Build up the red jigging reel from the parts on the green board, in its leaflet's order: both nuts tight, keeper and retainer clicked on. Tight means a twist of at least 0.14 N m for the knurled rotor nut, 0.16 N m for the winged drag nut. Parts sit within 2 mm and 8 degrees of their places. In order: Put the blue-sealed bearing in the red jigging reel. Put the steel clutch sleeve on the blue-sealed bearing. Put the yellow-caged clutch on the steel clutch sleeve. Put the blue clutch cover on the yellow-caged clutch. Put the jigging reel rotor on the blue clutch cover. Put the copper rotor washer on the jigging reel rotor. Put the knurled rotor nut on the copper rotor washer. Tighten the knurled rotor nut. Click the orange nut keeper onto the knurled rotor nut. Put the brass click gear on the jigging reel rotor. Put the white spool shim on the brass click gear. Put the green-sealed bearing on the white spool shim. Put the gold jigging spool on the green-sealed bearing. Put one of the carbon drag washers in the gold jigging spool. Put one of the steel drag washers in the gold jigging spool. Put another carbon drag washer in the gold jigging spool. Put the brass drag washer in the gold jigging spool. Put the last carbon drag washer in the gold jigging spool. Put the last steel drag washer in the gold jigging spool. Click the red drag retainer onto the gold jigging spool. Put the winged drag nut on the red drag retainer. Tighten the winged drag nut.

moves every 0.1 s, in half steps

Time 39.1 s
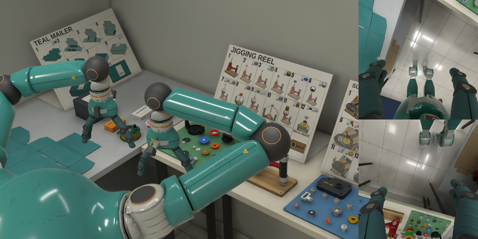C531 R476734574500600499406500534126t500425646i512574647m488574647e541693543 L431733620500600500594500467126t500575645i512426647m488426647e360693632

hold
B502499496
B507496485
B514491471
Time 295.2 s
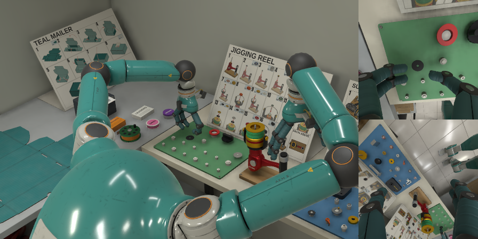C531 R564721576500600500403500476126t500425646i512574647m488574647e576686507 L488777695500600500561500421038t500528630i512473631m488473631e419706670

L500508500502504499500
hold
L500498500500500500500
hold
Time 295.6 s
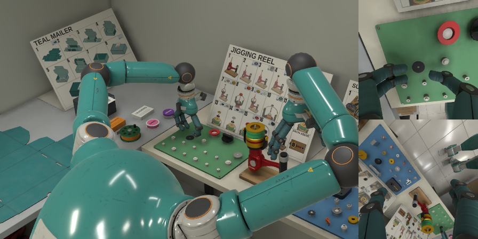C531 R564721576500600500403500476126t500425646i512574647m488574647e576686507 L488778695500600500560500420038t500528630i512473631m488473631e419706670

hold
hold
L500516500
L500530500
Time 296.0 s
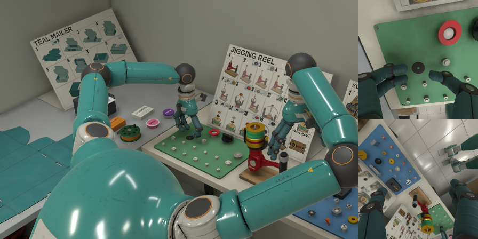C531 R564721576500600500403500476126t500425646i512574647m488574647e576686507 L488780695500600500560500420038t500528630i512473631m488473631e419706670

L500530500
L500522500
L499512498
hold
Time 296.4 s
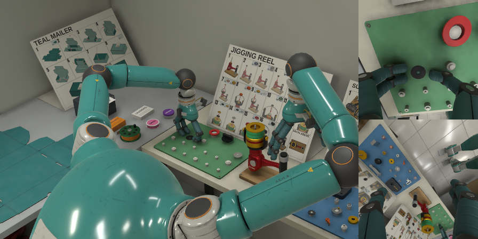C531 R564721576500600500403500476126t500425646i512574647m488574647e576686507 L488783695500600500560500420038t500528630i512473631m488473631e420708670

L500502500
hold
Lt500495500i500504500m500504500
Lt500494500i500505500m500505500
L500502500i500505500m500505500
Li500505500m500505500
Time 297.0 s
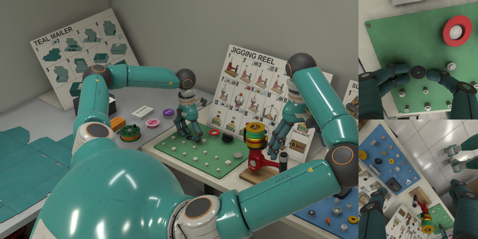C531 R564721576500600500403500476126t500425646i512574647m488574647e576686507 L488784695500600500560500420028t500523630i512477631m488478631e420708670

Lt500498500i500505500m500505500
Li500505500m500505500
Lt500497500i500505500m500505500
Lt500497500i500505500m500505500
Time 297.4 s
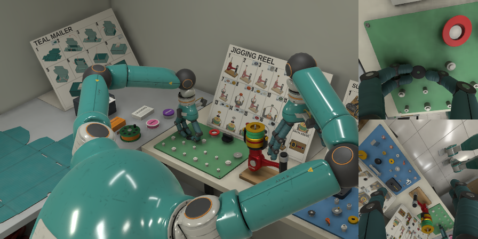C531 R564721576500600500403500476126t500425646i512574647m488574647e576686507 L488784695500600500560500420022t500521630i512482631m488483631e420708670

Lt500500499i500501499m500501499
Lt500498498i500502498m500502498
Lt500497497m500502498
Lt500495498i500504499m500504499
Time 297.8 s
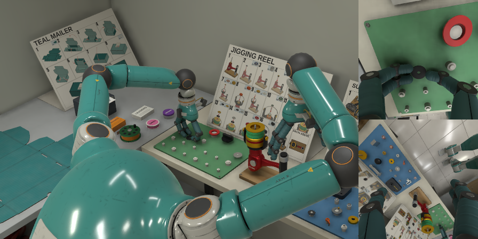C531 R564721576500600500403500476126t500425646i512574647m488574647e576686507 L488784695500600500560500420022t500522629i512483630m488483630e420708670

hold
hold
L500494500
L500484500500498500500
L502468499500490500500
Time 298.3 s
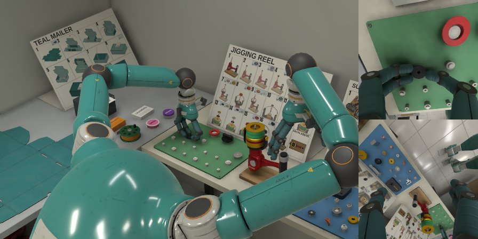C531 R564721576500600500403500476126t500425646i512574647m488574647e576686507 L488783695500600500560500420021t500522630i512483631m488483631e420708670

L505458496500480500500
L513444484500478500500
L523432472500478500500
L538432455500476500500
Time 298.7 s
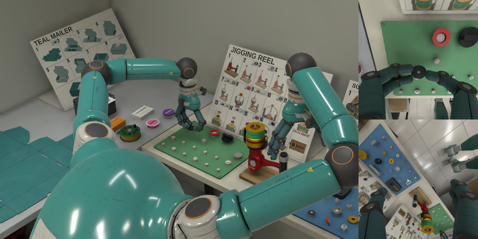C531 R564721576500600500403500476126t500425646i512574647m488574647e576686507 L491770691500600500572500430021t500522630i512483631m488483631e420704669

L550440442500476500500e533478498
L555448436498476501500e542476497
L556452433498478501500
L558452433500478500500
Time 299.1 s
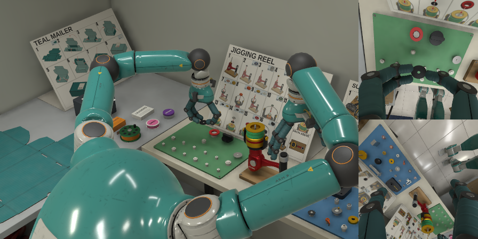C531 R564721576500600500403500476126t500425646i512574647m488574647e576685507 L503758678500600500583500444021t500522630i512483631m488483631e429699669

L558450433500478500500
L557450431500476500500
L557450431498476501500
L558452433498478501500
